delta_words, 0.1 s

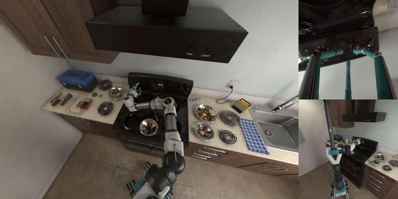R -128 772 827, 21 24 95, -67 -67 32, 39, tips 0 -26 199, 23 13 199, -23 13 200. Base. Head -42 50. Camera 967, 0 77 63, 100 0 0

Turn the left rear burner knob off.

R left 35 down 4 away 22 tipaway 1 cw 1 tipleft 5t500501500i500500500m500500499 B500500500
